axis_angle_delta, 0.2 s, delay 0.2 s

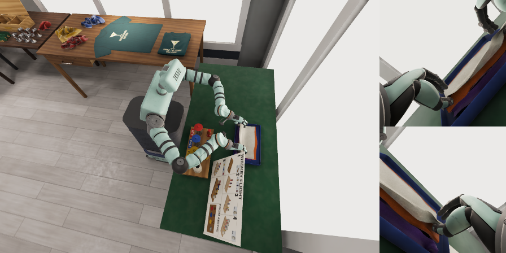R 702 -231 52, 43 -4 -90, 90 -7 43, 20, tips 13 23 105, 18 56 105, 3 55 105. L 690 -38 50, 43 -3 -90, -90 8 -44, 20, tips 13 -23 105, 18 -56 105, 3 -56 105. Base. Camera 524 -680 1129, -16 46 -87, 97 22 -6

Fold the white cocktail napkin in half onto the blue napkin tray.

right position: -0.3 0.0 0.0; rotation: 0.20 0.98 0.02 1.0; gripper: 2.0; thumb: 0.0 0.0 0.0; index: 0.0 0.0 0.0; middle: 0.0 0.0 0.0
left position: -0.2 0.0 0.0; rotation: 0.19 0.98 0.05 0.4; thumb: 0.0 0.0 0.0; index: 0.0 0.0 0.1; middle: 0.1 -0.1 0.1
base: 0.0 0.0 0.0
